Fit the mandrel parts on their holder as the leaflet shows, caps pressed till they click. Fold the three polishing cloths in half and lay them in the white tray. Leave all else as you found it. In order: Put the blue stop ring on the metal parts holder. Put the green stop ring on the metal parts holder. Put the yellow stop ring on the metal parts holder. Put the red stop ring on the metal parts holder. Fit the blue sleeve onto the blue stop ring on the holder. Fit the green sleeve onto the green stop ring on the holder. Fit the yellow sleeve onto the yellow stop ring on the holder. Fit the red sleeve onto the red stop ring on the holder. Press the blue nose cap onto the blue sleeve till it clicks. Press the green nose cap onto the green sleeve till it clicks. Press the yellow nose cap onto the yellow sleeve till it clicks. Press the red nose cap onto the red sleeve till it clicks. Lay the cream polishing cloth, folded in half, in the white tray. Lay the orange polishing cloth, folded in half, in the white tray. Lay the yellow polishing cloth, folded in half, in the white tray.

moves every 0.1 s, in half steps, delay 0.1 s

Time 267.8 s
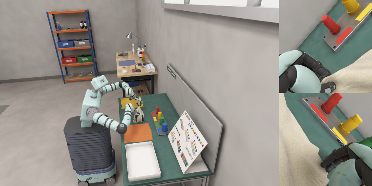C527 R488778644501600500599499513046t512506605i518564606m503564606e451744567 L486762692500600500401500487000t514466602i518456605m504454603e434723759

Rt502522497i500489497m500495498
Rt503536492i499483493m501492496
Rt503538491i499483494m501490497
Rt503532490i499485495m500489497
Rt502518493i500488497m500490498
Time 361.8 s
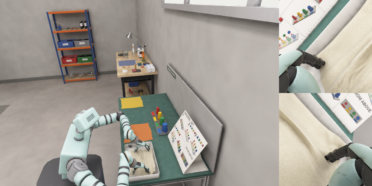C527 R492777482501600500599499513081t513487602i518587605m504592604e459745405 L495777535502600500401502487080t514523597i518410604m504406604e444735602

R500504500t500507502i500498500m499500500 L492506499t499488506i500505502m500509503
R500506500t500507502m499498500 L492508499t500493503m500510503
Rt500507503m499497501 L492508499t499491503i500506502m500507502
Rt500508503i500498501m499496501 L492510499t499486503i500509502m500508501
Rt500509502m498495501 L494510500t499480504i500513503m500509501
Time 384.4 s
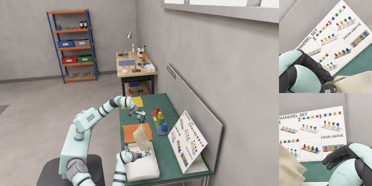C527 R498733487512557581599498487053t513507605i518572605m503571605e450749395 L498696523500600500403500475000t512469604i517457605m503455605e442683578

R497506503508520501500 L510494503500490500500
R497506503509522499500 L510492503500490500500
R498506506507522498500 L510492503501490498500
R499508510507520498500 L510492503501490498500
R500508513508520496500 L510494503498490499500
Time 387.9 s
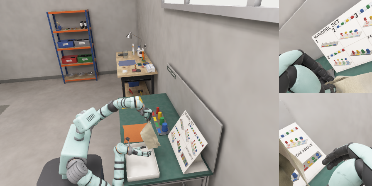C527 R505746505577527558560500420052t513507605i518572605m503571605e447786448 L509691522501600500420501441000t511469604i517457605m503455605e441679555

L483492493
L482494492
L483494494497500501500
L483494494
L483494493500500500500
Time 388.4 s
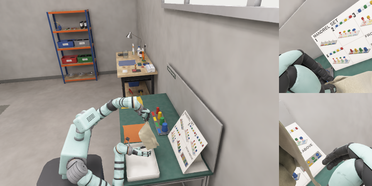C527 R505746505577527558560500420052t513507605i518572605m503571605e447786448 L505690519500600499420500441000t511469604i517457605m503455605e440677556

L485494493
L485494493
L489496496
L492496499
L494496500
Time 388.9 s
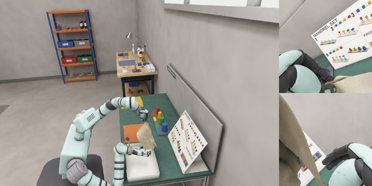C527 R505746505577527558560500420052t513507605i518572605m503571605e447786448 L503689518500600500420500441000t511469604i517457605m503455605e439676556

hold
hold
hold
hold
hold
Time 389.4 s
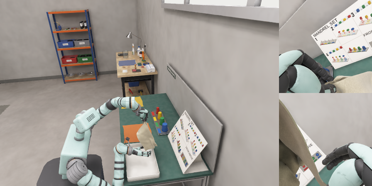C527 R505746505577527558560500420052t513507605i518572605m503571605e447786448 L502689518500600500420500441000t511469604i517457605m503455605e439676556

hold
Rt500503500i500496500m500496500 L497500501
Rt500508500i500490500m500491500 L499500502
Rt500511500i500488500m500488500 L500500500
Rt500511500i500488500m500488500 L500500500
Rt500511500i500488500m500488500 L499500502
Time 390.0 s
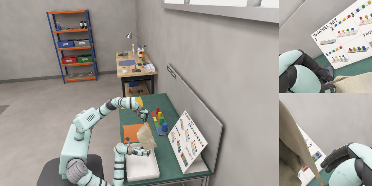C527 R505746505577527558560500420035t513515605i518562605m503562605e447786448 L503690518500600500420500441000t511469604i517457605m503455605e439676556

Rt500511500i500495500m500495500 L499500502
Rt500504500i500494500m500495500
Rt500505500i500497500
Rt500504498i500495499m500497499
Rt500503500i500499500m500499500
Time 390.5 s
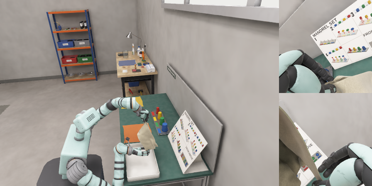C527 R505746505577527558560500420015t513525605i518552606m503552605e447786448 L504690518500600500420500441000t511469604i517457605m503455605e439676556

Rt500501500
hold
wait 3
Rt500504500i500496500m500496500
Rt500506500i500494500m500495500
Ri500494500m500495500
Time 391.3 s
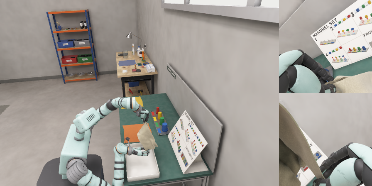C527 R505746505577527558560500420010t513528605i518550606m503550605e447786448 L504690518500600500420500441000t511469604i517457605m503455605e439676556

Rt500506500i500493500m500494500
Rt500506500i500494499m500495500
Rt500506500i500493499m500494500
Rt500508499i500493498m500494499
Rt500506499i500496499m500497499
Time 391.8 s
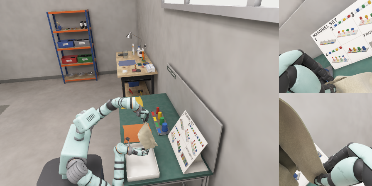C527 R505746505577527558560500420000t513533606i518544606m503544606e447786448 L504690518500600500420500441000t511469604i517457605m503455605e439676556

Rt501513496i499491497m501494498
Rt501521493i498488495m501493496
Rt502524491i498485494m501491496
hold
hold
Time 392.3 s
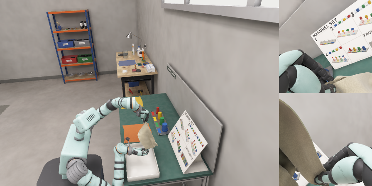C527 R505746505577527558560500420000t513535606i516543606m504542606e447786448 L504690518500600500420500441000t511469604i517457605m503455605e439676556

Ri501485494
hold
hold
hold
hold
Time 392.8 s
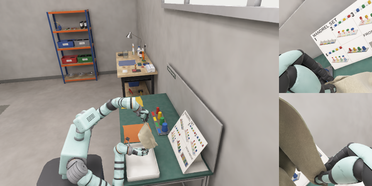C527 R505746505577527558560500420000t513535606i518543606m504541606e447786448 L504690518500600500420500441000t511469604i517457605m503455605e439676556

R497494497497498501500 L495500503500502500500
R496488492497492503500e494504498 L494500506500504500500
R494484487494488504500e492508499 L493502508500506500500
R492480485492484504500e491508501 L490504511500506500500
R494478481492482506500e493506502 L487504513500508500500
